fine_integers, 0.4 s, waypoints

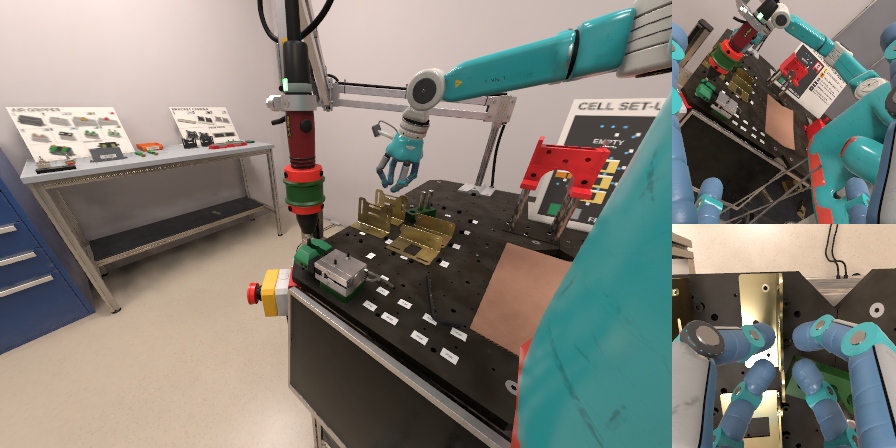R 422 -562 941, 27 -5 -96, -66 -74 -14, 20, tips 0 -16 122, 16 0 122, 0 17 122, -17 0 122. L 383 177 1175, 0 -100 1, 0 1 100, 126, tips 0 73 123, 73 0 123, 0 -73 123, -73 0 123. Base. Head -46 28. Camera 140 -65 1116, 62 -64 -46, -72 -70 0
42210,-56154,94122,-28505,11214,-4258,1963,0,-1636,12224,1636,0,12179,0,1668,12207,-1669,0,12186,38284,17656,117496,15625,-30,-28,12610,0,7271,12312,7280,0,12308,0,-7279,12309,-7279,0,12309,0,0,0,-7988,4804

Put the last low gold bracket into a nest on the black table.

42106,-56133,101742,-30343,8038,-4847,2194,0,-1752,12293,1787,0,12305,0,1798,12326,-1812,0,12311,38292,17654,117491,15626,-28,-28,12610,0,7273,12311,7281,0,12307,0,-7280,12308,-7280,0,12308,24,0,-2,-7983,4802
